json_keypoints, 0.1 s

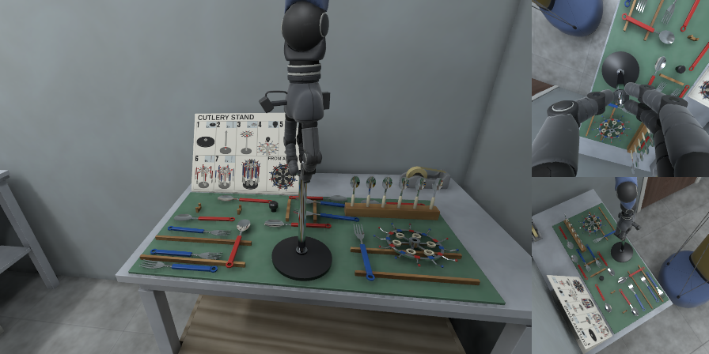R 605 -307 260, 0 0 -100, 95 32 0, 16, tips 0 -22 176, 15 16 178, -15 17 178. Base. Camera 76 -320 504, 88 16 -44, 15 -99 -5
{"arm": {"points": [605.1, -306.6, 380.2, 588.1, -312.9, 260.2, 622.3, -301.3, 260.2], "thumb": [0.0, -21.9, 176.5], "index": [15.2, 16.0, 178.1], "middle": [-15.2, 17.5, 178.4]}, "base": [0.0, 0.0, 0.000]}

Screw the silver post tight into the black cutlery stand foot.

{"arm": {"points": [605.6, -307.5, 380.2, 594.8, -307.7, 260.2, 616.1, -308.2, 260.2], "thumb": [0.0, -11.0, 172.6], "index": [15.2, 7.4, 174.8], "middle": [-15.2, 6.5, 174.5]}}
